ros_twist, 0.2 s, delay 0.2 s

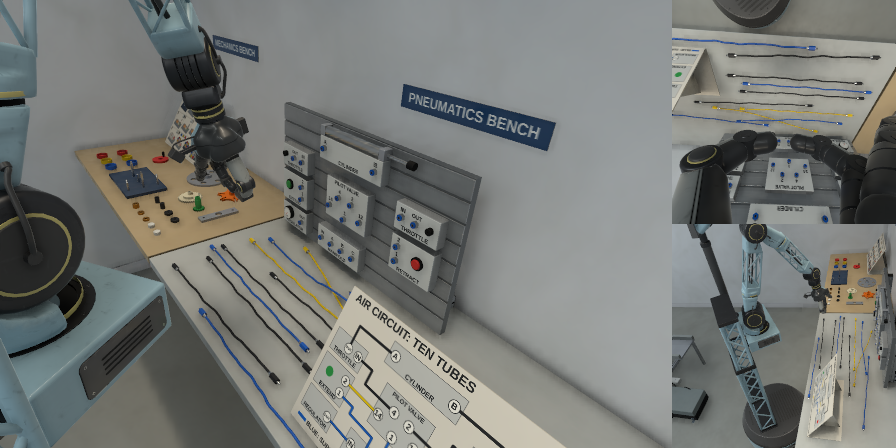R 529 -27 371, 21 -14 -97, 54 84 0, 15, tips 0 -20 158, 30 123 159, 0 18 160, -30 123 159. Base. Camera -202 -471 769, 84 25 -49, 31 -95 5

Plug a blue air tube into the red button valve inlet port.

twist: {linear: {x: 0.001, y: 0.001, z: -0.089}, angular: {x: 0.00, y: 0.00, z: 0.00}}
gripper: {position: 0.015}
thumb: {thumb_x: 0.000, thumb_y: 0.000, thumb_z: 0.000}
index: {index_x: 0.000, index_y: 0.000, index_z: 0.000}
middle: {middle_x: 0.000, middle_y: 0.000, middle_z: 0.000}
ring: {ring_x: 0.000, ring_y: 0.000, ring_z: 0.000}
cmd_vel: {linear: {x: 0.000, y: 0.000}, angular: {z: 0.00}}
